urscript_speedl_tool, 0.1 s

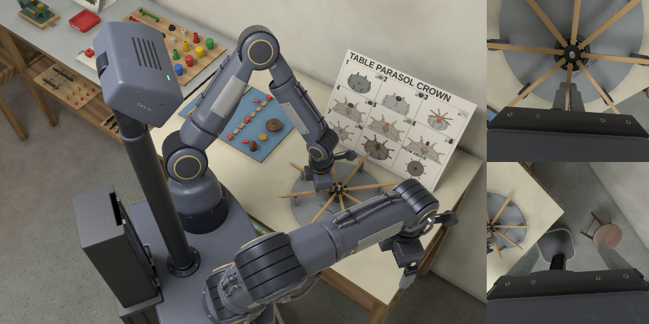R 244 1032 500, 0 100 0, 20 0 -98, 110. L 124 1293 856, -1 100 0, 11 0 -99, 7. Base. Camera 1364, -6 80 60, 100 8 0

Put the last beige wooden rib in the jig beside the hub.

speedl(in_tool([0.000, 0.000, 0.000, 0.00, 0.00, 0.00]), a=5) # right
rq_move(0) # right
speedl(in_tool([-0.001, 0.001, 0.025, 0.00, 0.00, 0.00]), a=5) # left
rq_move(255) # left
set_base([0.000, 0.000, 0.00])
